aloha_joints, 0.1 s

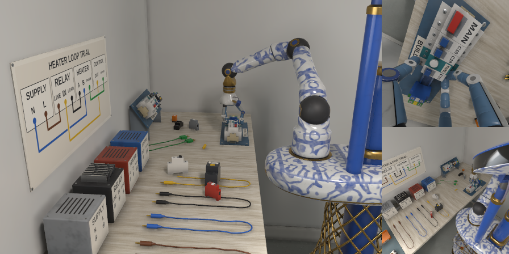R joints 90 52 63 95 -51 66 -13, 381 -376 70, 0 0 -100, 100 0 0, 40, tips 0 -63 147, 5 8 144, -10 5 145. Torso joints 543. Base. Camera 364 1400 647, 11 -94 -32, -99 -11 -1
[1.572, 0.915, 1.094, 1.658, -0.890, 1.145, -0.231, 0.28, 0.000, -0.063, 0.147, 0.005, 0.008, 0.144, -0.010, 0.005, 0.145, 0.543, 0.000, 0.000, 0.000]

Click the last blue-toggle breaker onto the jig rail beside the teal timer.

[1.575, 0.914, 1.093, 1.658, -0.890, 1.148, -0.231, 0.25, 0.000, -0.063, 0.147, 0.005, 0.008, 0.143, -0.004, -0.002, 0.144, 0.543, 0.000, 0.000, 0.000]
